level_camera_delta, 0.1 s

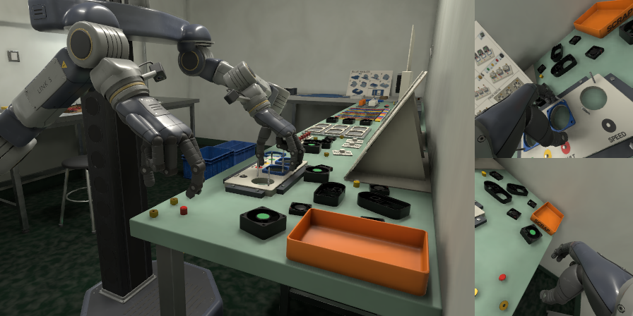R -104 174 495, 0 100 0, 89 0 -46, 71, tips 15 4 124, 24 90 125, 6 90 125, -10 40 66, -22 39 60. L 102 229 807, 0 100 0, -89 0 46, 70, tips 15 -4 124, 24 -89 125, 7 -89 125, -10 -40 62, -22 -40 56. Base. Camera 267, 0 26 97, 100 0 0

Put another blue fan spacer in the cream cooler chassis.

R513494530499490499499t500500500i500499500m500499500r500500499l500500500 L500469500500500500503t500501500i500498500m500499500r500500502l500500503 B500500500
